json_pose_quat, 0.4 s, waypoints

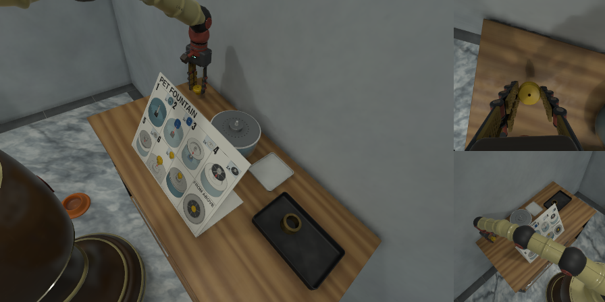R 848 -20 70, 0 -1 -100, 0 -100 1, 41. Base. Camera 190 -510 687, 56 25 -79, 54 -83 12
{"arm": {"position": [0.848, -0.020, 0.070], "rotation": [0.003, 1.000, 0.001, -0.001], "gripper": 0.041}, "base": [0.000, 0.000, 0.000]}

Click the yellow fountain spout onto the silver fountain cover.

{"arm": {"position": [0.790, -0.100, 0.180], "rotation": [0.002, 1.000, 0.001, -0.003], "gripper": 0.032}}
